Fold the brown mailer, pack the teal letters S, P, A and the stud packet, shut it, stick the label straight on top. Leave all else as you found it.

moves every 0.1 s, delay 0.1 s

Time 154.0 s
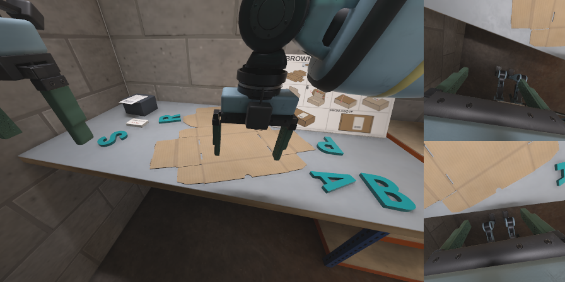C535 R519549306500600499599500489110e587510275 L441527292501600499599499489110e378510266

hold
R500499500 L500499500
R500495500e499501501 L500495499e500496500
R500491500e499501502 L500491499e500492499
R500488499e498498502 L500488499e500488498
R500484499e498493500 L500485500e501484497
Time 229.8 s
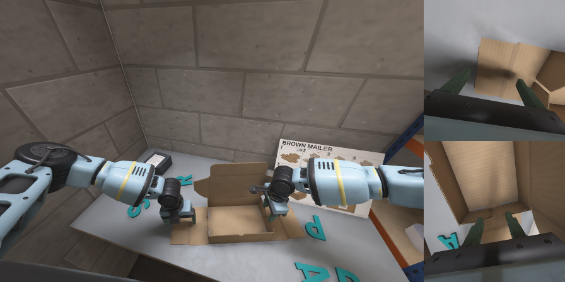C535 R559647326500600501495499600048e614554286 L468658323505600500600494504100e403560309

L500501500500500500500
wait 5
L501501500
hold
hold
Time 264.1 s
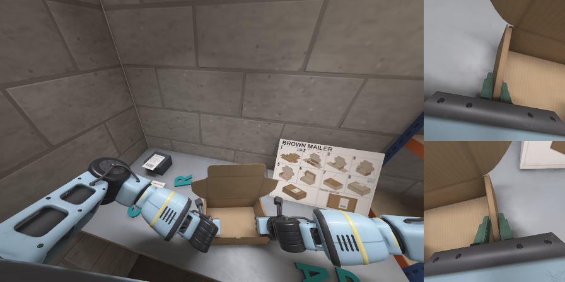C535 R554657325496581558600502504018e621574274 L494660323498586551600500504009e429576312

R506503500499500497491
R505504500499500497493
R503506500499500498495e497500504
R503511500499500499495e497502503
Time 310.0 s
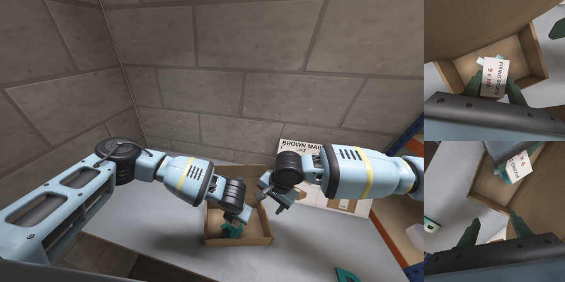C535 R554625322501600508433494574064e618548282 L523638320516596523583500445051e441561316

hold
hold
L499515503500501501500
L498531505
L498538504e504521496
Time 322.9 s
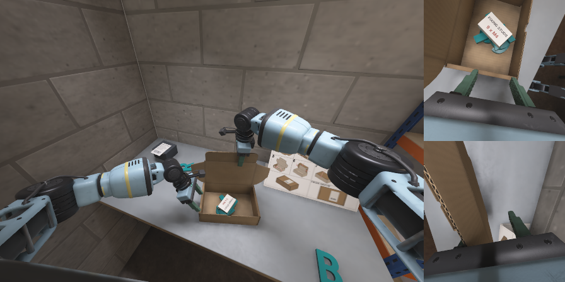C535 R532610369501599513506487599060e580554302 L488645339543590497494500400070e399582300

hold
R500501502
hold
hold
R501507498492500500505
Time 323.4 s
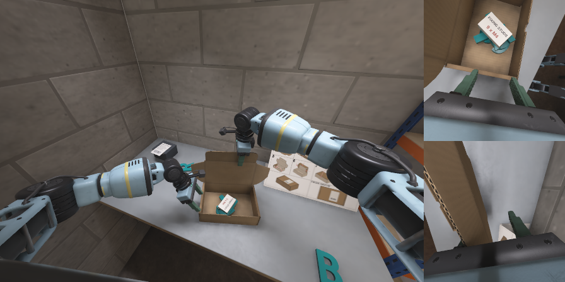C535 R532610369501599513506487599060e579554302 L488645339543590497494500400070e399582300

R500513494485500501517
R499513497489500501500
R500510501497500500508
R501511503503500500500
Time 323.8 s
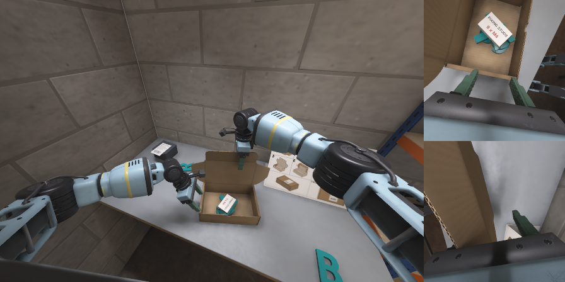C535 R532614367500600498506502600084e572555303 L488645339543590497494500400070e400582300

R501513504506500500508
R501515501507500500500
R500516498508500500506
R500517497510500500500e523505496
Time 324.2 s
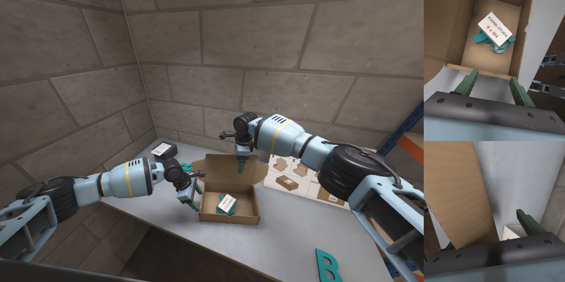C535 R532617368501600506506494600099e575557302 L488645339543590497494500400070e400582301

R500517497512500500503
R500517496513500500500
R500518496514500499500
R500518497513500499500
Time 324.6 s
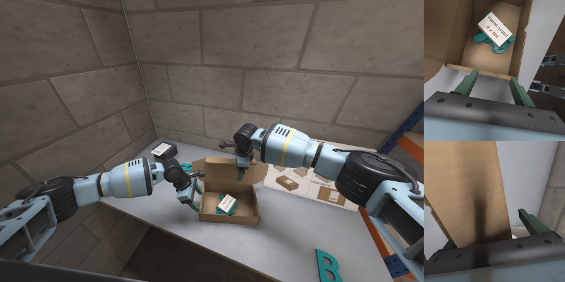C535 R532623365502597523506477597102e585559300 L488645339543590497494500400070e399582300

R500517499512500500500
R500517503513500500500
R501516506513500500500
R501510505509500500500
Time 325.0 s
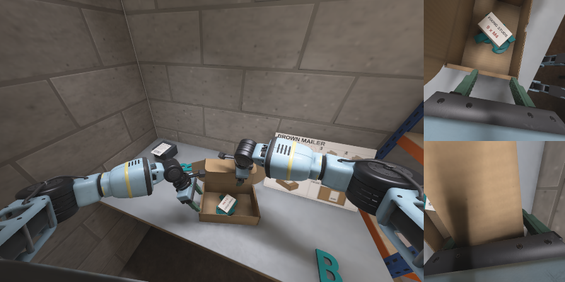C535 R532630365503591541506459591102e590563298 L488645339543590497494500400070e399582300

hold
R500503501
hold
R500500501499499500500
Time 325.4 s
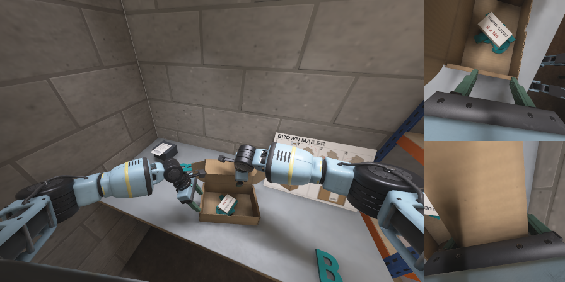C535 R532631365503589546506454589102e591564297 L488645339543590497494500400070e400582300

R500487497493499500500
R501472494487500501493 L501511499
R500465497485500501500e493476506 L500505499
R500466501485500501500 L498498499500500502497
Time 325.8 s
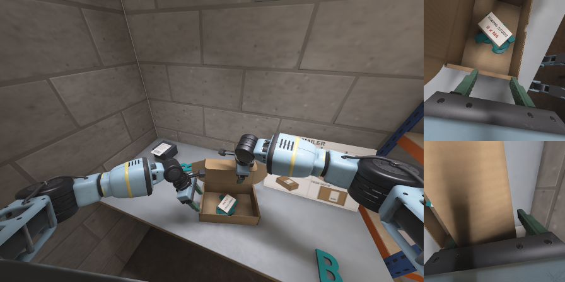C535 R532623363503594534506466594095e591561298 L488645339543590497494500400070e399582300

R499467499488500501503 L496486502500500503500
R502469494492500501505 L494472505501500503497
R516474492495500501500 L491461507501500504500
R533480493496500500500 L490455508499500505497
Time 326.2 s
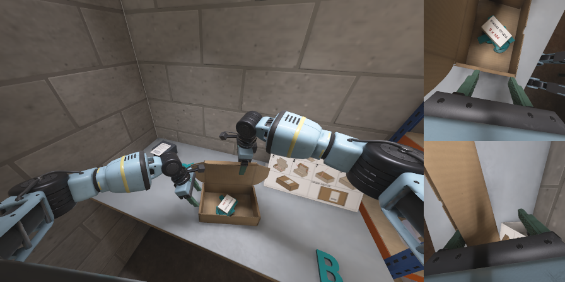C535 R533608362501598519506481598100e588552299 L486636340540592498493501400064e398578301

R545489496497500500500 L490452510499500506500
R549497499498500501486e533496485 L490451511499500506495e501471509
R548501499497500503500 L489454515499500507500e505471510
R543500499495500506463 L490458523499500507496e512474512
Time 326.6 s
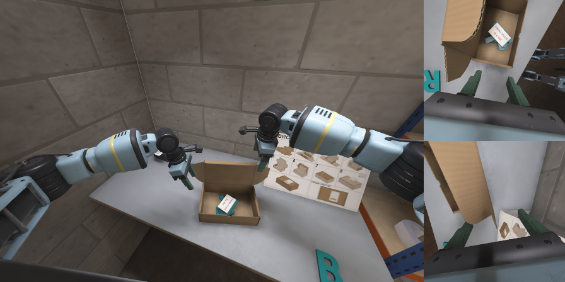C535 R552603360500599515506485599092e600549294 L481615344532595497494499400056e397567304

R530502500492499510500 L494471535499500506500e522480514
R518503501490499512478 L497485544499500506500
R509502501492499511500 L498494538500500505500
R504502501494500507500 L498499526500500503500
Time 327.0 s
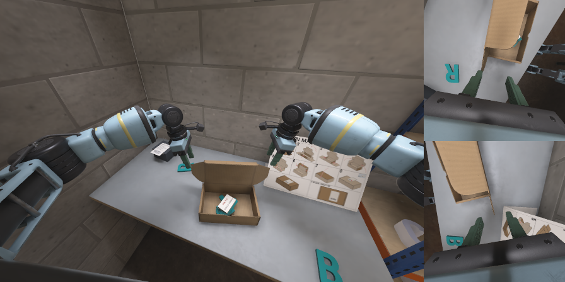C535 R564603360485599504507497600050e607551290 L478603360523597496494498400052e406558310

R502501500497500504500 L499500515500500502500
R500501499498500502500 L500500508
hold
L500502501
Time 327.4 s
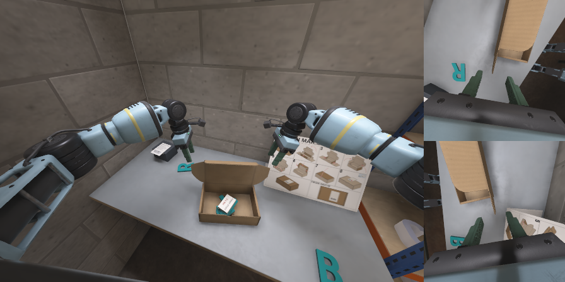C535 R565603360479598499507502600050e607552290 L478602366521598496494498400052e413556313

hold
hold
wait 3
R500501499 L500502500
hold
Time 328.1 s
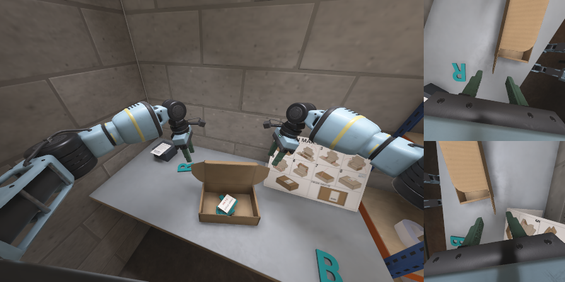C535 R565604360479598499507503600050e607552290 L478603366521598497494498400052e413556313

R500501499
hold
hold
R496511500500500500490 L505511500500501500488
R492522500500499500476 L510522501499501500475
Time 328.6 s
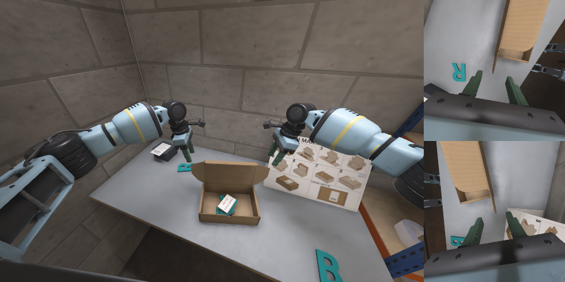C535 R565604360479598499507502600050e607552290 L478603366521598496494498400052e413556313

R490527500 L512527500
R490524501500500500478 L511524499500500500483
R492519500 L508519498
R495514499 L504514499
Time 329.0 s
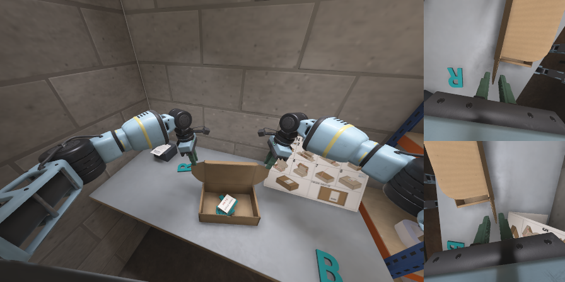C535 R561614360479598499506503600013e605557291 L483613366521598496493497400013e417561313

R498507500 L502507500
hold
hold
R500500499500500500487 L500500500500500500488
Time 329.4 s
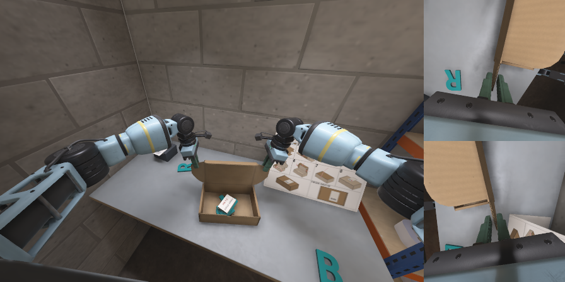C535 R560617360479598499506502600013e604559291 L484616366521598496493497400012e418563313

R500501499
R500501500 L500501500
hold
R500501500500501500500 L500501500500499500500
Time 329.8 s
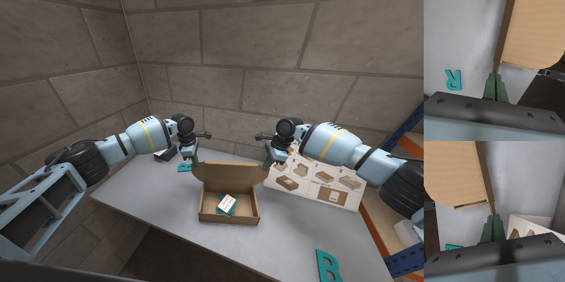C535 R560617360479598499506502600002e604559291 L484617366521598496493497400002e418563313

R500501498500508500500 L500501498500493500500
R499501496500514500500 L500501495500486501500e492498499
R499501495500518500500e511497494 L501501494500482501500e491497498
R498501495500519500500 L501500494500481501500
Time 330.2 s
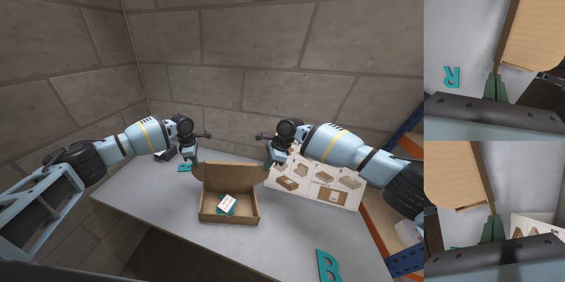C535 R559617359480598501517503599002e606559290 L484616365521598498504497400002e416563313

R498501495500520500500 L502500494500481501500
R497501495500520500500 L502500494500481501500
R497501495501519500500 L503500494500481501500
R497501495501519500500 L503500494501481500500
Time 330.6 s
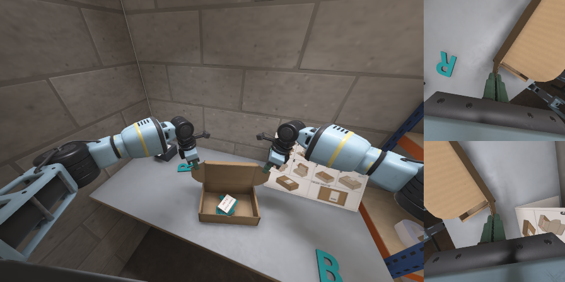C535 R559617356482598506544502590002e610559288 L484616362519598504532498405002e413563312

R496501495501520500500 L504500494501481500500
R496501495501520500500 L504500494501481500500
R495501495501519500500 L504500494501481500500
R495501495501519500500e503497498 L505500494501481500500
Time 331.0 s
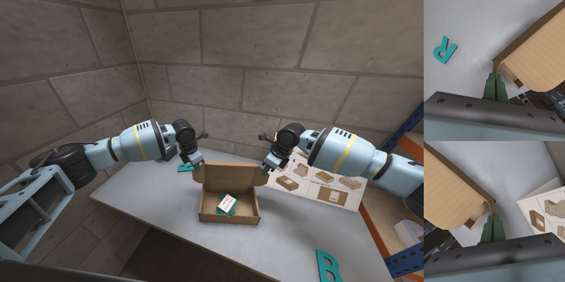C535 R557617354485598513568500574002e613559286 L485617359517598511557499418002e411563311

R495501494502519501500 L505500494501481500500e501498501
R495502494502519501500 L505501494502482500500e502498501
R494502495502518501500 L505501494502482499500e503500501
R494502495502518501500 L506501494502481499500
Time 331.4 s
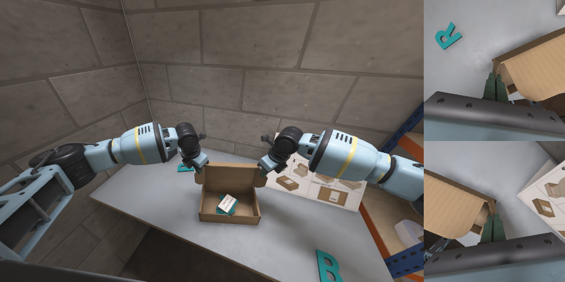C535 R555617351490597520586499551002e614558285 L487617356513598518578501438002e411563311

R494502495503519501500 L506501494503482499500
R494502495504519501500 L506501494503482499500
R494503495504518501500 L506502494504482498500
R493503495504518502500 L506502494504482498500
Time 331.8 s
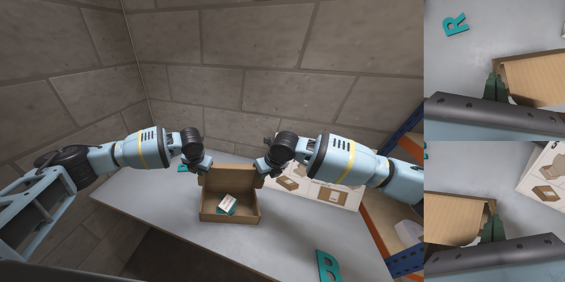C535 R553618349495596527597498525002e614559285 L489617354508596525592502462002e413564312

R493503494505518502500 L506502494505482497500
R493503494505518502500 L507502494505481498500
R492504494506519501500 L507503493505479498500
R491504494507520501500e492504505 L508503493505479498500
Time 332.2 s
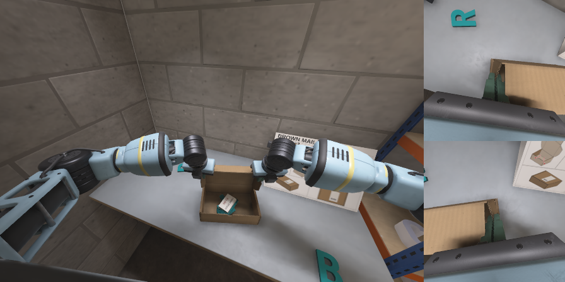C535 R551619346499594534600501500002e614561284 L491618351506594535599499485003e413567311

R489505493508519501500 L509504492505479499500
R489507492509517500500 L510506491506481500500e521505505
R490510489511512498500 L509508489509486501500e518506504
R490512486514507496500 L508510486512492502500e516509502
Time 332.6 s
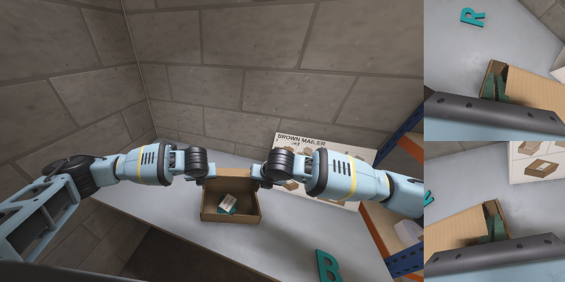C535 R550620344503589545597509478004e615564283 L492620349505588547599491508006e413571310

R491514485514504495500 L507511485512494503500e516511501
R490514486513504495500 L507512485511494503500e519513502
R490516486513504496500 L507513486511494502500e520515501
R490517487513505496500 L507514487511494502500e521516501
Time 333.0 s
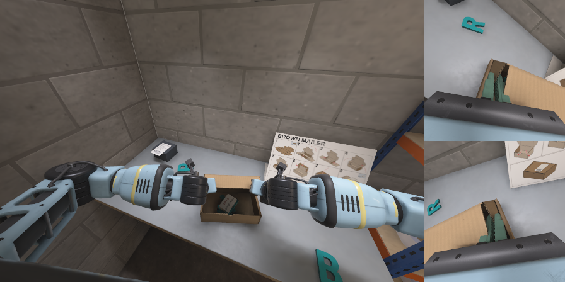C535 R549625339504576565597514478005e619570278 L492624343506575566599486507006e412575308

R491517488512505496500 L507515488511494501500e523517500
R491518489511505497500 L507516489511494501500
R491519490511505497500 L507517490510493500500
R491519491510505498500 L507518491509493499500
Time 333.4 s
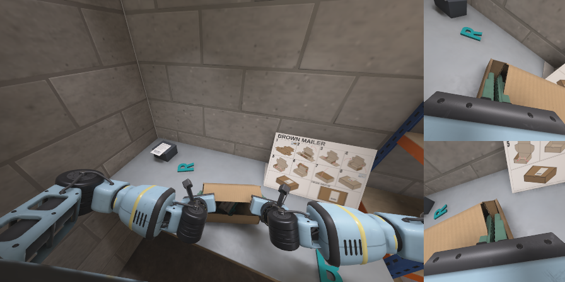C535 R549630334505557582597517482005e619578274 L492630339507557582599484503005e413581306

R491520492510505498500e480525504 L507519492509493499500
R491521493510506499500e478525504 L507519493509493499500
R491521495509506499500 L507520494508493499500
R492518496506505499510 L507517495505494499510
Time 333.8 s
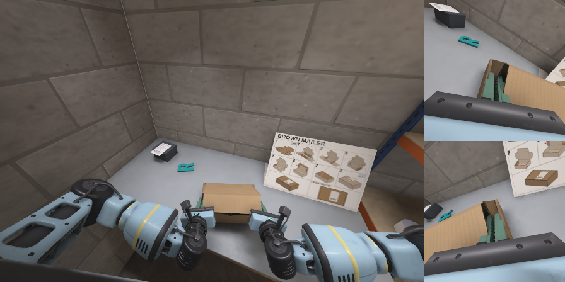C535 R549637332505535593597519487005e616587272 L491636336508535593598482498005e417589304

R493507499495504498505 L507506498494495501504e513505501
R492495501484503496516 L507494500484496505516e505490508
R492484502481502494500 L506483502481498508500e502482510
R492481496481500494528 L506481496482500508528e501482509
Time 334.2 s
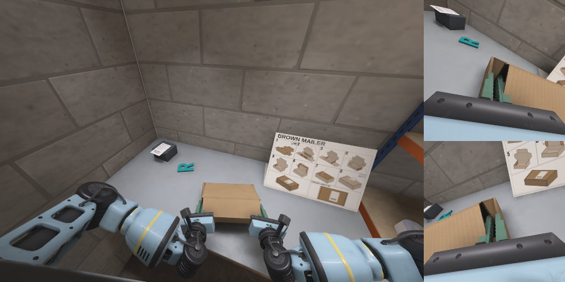C535 R549639331506535594598517488007e615588272 L491638335507535593599484498007e418589304

R487477483484498495500 L510477481485501507500e506487508
R488477473487499495500 L505479473488500507500e510493506
R499489481492501496500 L499488482493499505500
R501497494
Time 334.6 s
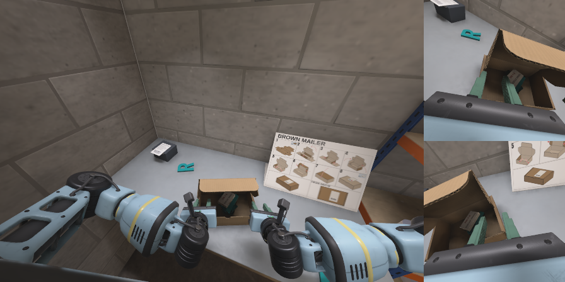C535 R546630324505555583599508489035e618580274 L492629329506556583600492498035e417583307

hold
L499500501
hold
hold
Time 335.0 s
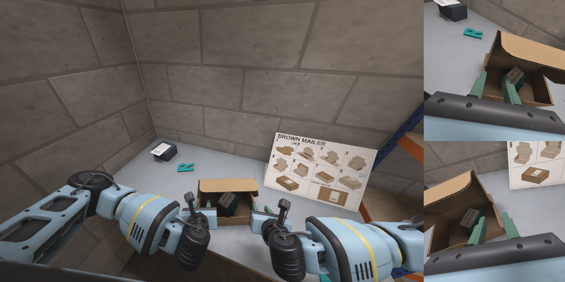C535 R547629323507557582599506487035e618579275 L492628327504557582600494499035e418583307

hold
L500500500
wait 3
R507497501496496496500 L497500500497503503503
R515493503493493492500 L495500500495507506505
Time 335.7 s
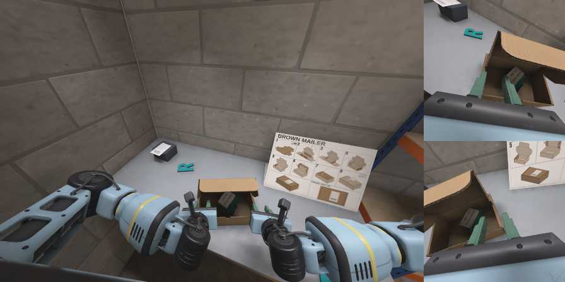C535 R547629323507557582599506487035e617579275 L492628327504557582600494499035e418583307

R521490504492491489500e518471494 L493500500493510508500
R523491504491490488500e518468492 L491501500491512509503
R522489504490489488500e517469491 L491500500491514509500
R520488504490488488503e515471491 L491501500492514508503
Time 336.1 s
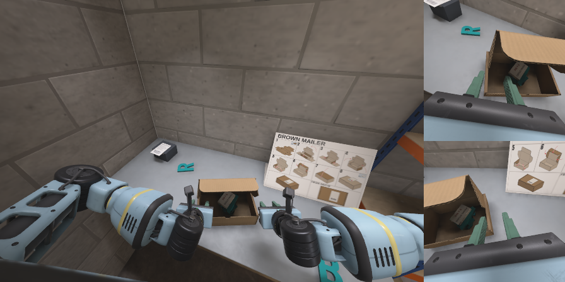C535 R555626324506565576599490500035e625568272 L489628327508566575599504486043e412576308

R515487504490488488500 L491502500492515508500
R509483504491488489500 L491500501492515508503
R501480504491487490503 L490500500492515507500
R496478505490487490506 L491501500492516507503e483478496
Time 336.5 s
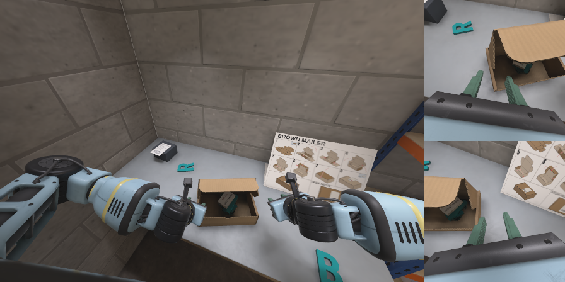C535 R561619326505575566594474521038e629556269 L485628327515576563592513463049e403568307

R493477505490487490500 L493501501493517506500e485478496
R491476505491486490504 L494502502493516505500
R490477505491486491500 L495504501493516505500
R489478505491486492506 L496503502494517504506
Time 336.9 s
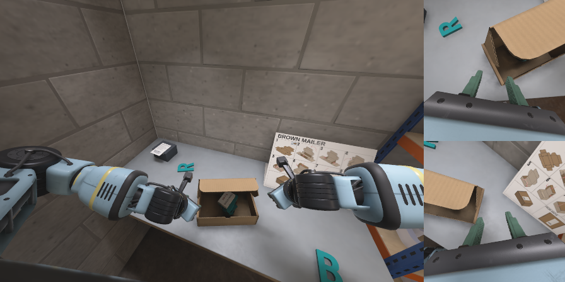C535 R559610328505583556583466544048e627545273 L482629328521584550579515440052e396559305

R487482506490485492500 L497504503494518504500
R485487507490485492509 L498505504494518503500
R483492509491485493500e481485516 L500506504494518502500
R480497510491485494510e479489517 L501507504495518501505
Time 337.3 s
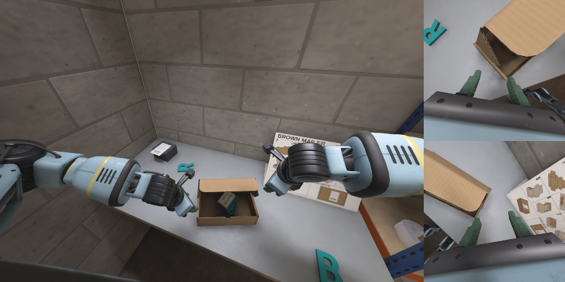C535 R553602331504589544566464566063e621537278 L480631329528589535559513420058e393554304

R478501511491484494500e476494518 L502507504495518501500
R477503512492484495510e475497518 L503507505496518500503
R477504512492484495500 L503509504496518499500
R477505512491484496510 L502510504496519499503
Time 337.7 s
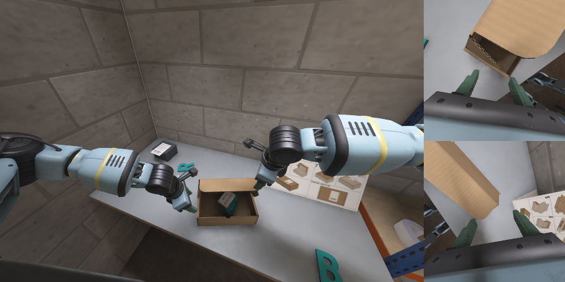C535 R544601336502594533545470584083e611534286 L481634331535592520536507407066e394550305

R477503512491483497500 L503509505497519498500
R477503512492483497510 L504511505497517498500
R477504512492483497500 L504515503498513498500
R478504512492484498507 L504517502499508499500
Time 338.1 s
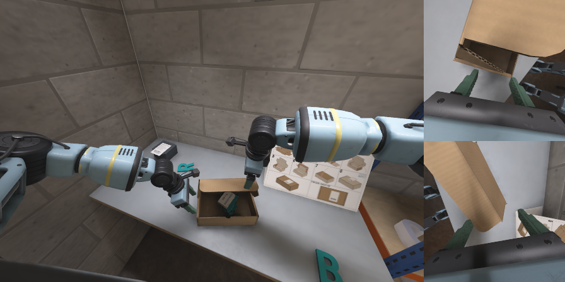C535 R534603341501598520521480596103e600535293 L483638333541591505510501400069e397551306

R481503510494486499500 L502512500
R486502507495489499500
R491501504497493499500 L500500500
R495501503499497500500
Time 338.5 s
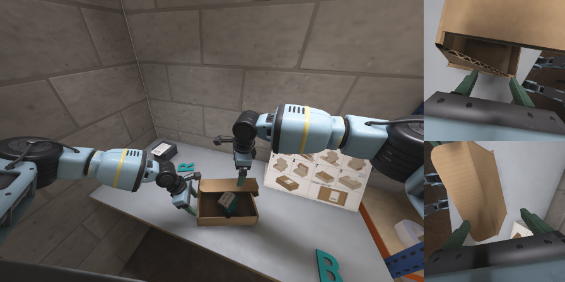C535 R526604345500600510499490600110e589538298 L484643334542591501502500400069e399555307

hold
R500500501500500500500
hold
hold
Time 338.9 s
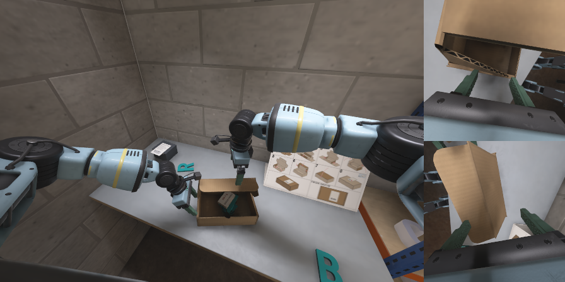C535 R524605346500600508496492600110e587539299 L484643334542591501503500400069e399555307

hold
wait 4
R501506501498500500500 L501505500
R502513501496500501500 L503510500
R501519499496500501500e498508502 L503513499
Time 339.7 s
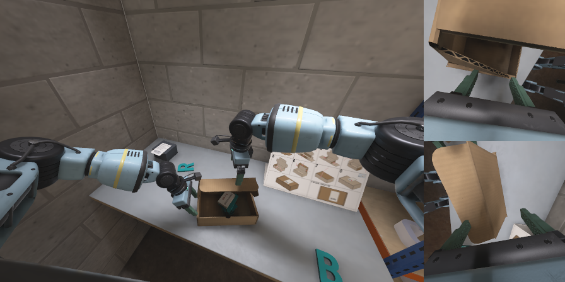C535 R524606346500600507496493600110e587539299 L484644334542591502503500400069e399555307

R501520495498500500490 L503512500
R500523490497500499500 L501512499499500500500e506505503
R501527487496500500476
R501526489
